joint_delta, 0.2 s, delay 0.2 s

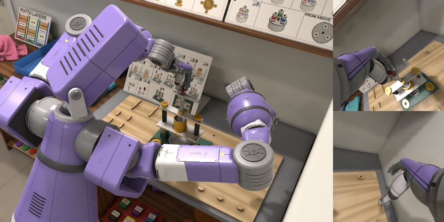R joints 147 74 -123 110 64 -80 78, 493 -404 277, 0 0 -100, 76 -65 -1, 89, tips 15 -5 124, 24 98 125, 6 99 125, -10 40 66. L joints 134 8 -96 96 75 -79 83, 491 -105 331, 0 0 -100, -99 13 0, 12, tips 15 -31 124, 24 -57 125, 6 -58 125, -11 -43 55. Torso joints 473. Base. Camera -414 -585 1100, 65 39 -65, 52 -85 1

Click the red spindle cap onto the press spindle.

R499499500498500501499499t500500500i500500500m500500500r500500500 L490499493505488505508489t502483495i498508497m499507497r500501500
